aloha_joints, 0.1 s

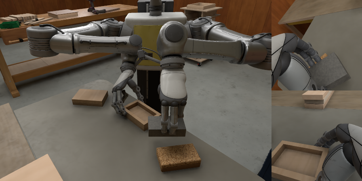R joints 88 50 -76 140 -134 103 -17, 501 -83 24, 43 43 -79, 71 -71 0, 79, tips 11 3 134, 25 99 136, 7 99 135, -11 46 60. L joints 85 41 -65 111 57 -95 87, 668 31 99, 0 0 -100, -100 -7 0, 52, tips 13 -16 134, 26 -84 135, 7 -85 135, -11 -47 60. Torso joints 620. Camera 1089 -10 455, -85 -9 -52, -8 100 -3
[1.481, 0.713, -1.138, 1.935, 0.997, -1.658, 1.527, 0.50, 0.013, -0.016, 0.134, 0.026, -0.084, 0.135, 0.007, -0.085, 0.135, -0.011, -0.047, 0.060, 1.540, 0.873, -1.332, 2.438, -2.331, 1.798, -0.302, 0.76, 0.011, 0.003, 0.134, 0.025, 0.099, 0.136, 0.007, 0.099, 0.135, -0.011, 0.046, 0.060, 0.620]

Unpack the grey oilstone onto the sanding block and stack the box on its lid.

[1.487, 0.697, -1.152, 1.849, 0.982, -1.692, 1.566, 0.36, 0.015, -0.046, 0.127, 0.025, -0.070, 0.133, 0.006, -0.070, 0.132, -0.011, -0.047, 0.060, 1.540, 0.872, -1.333, 2.439, -2.332, 1.800, -0.301, 0.62, 0.011, 0.034, 0.132, 0.024, 0.085, 0.136, 0.006, 0.083, 0.133, -0.011, 0.045, 0.061, 0.620]
